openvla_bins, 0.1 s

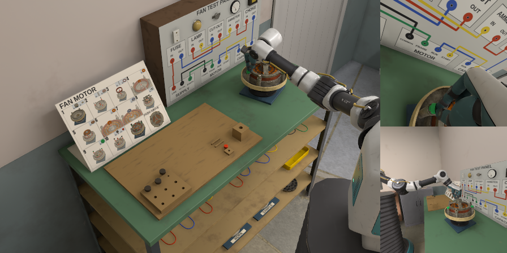R 261 -253 1679, 4 73 68, -39 -62 68, 0, tips 13 42 124, 18 50 125, 6 45 63, -10 42 56, -22 42 51. Base. Camera 1098, -4 -74 -67

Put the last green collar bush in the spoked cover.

127 124 125 128 128 128 0 128 128 128 128 128 128 128 128 128 128 128 128 128 128 128 128 128 128
